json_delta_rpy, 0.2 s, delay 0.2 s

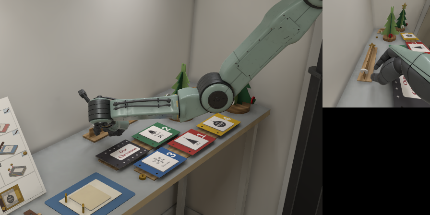R 564 -376 50, 22 -58 -79, -95 -32 -2, 7, tips 19 38 149, 21 74 150, 8 53 89, -13 48 79. Camera 979 1017 862, -37 -82 -44, -92 39 5

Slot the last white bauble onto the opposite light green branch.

{"arm": {"position": {"x": 1.8, "y": -4.2, "z": -1.5}, "grip": 0.05}}
